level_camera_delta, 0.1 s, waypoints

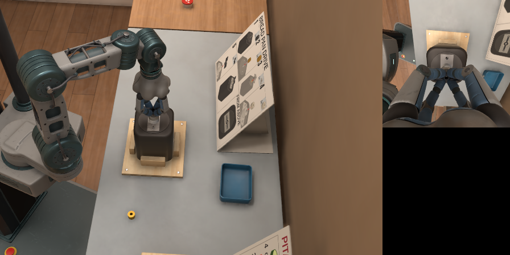R -85 1147 934, 0 100 0, 72 0 -69, 13, tips 0 -15 157, 16 0 157, 0 16 157, -16 0 157. Base. Camera 1360, 2 80 60, 100 -3 0

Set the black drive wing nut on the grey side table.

R502488500500500500487t500507496i487500493m500490495r512500494 B500500500
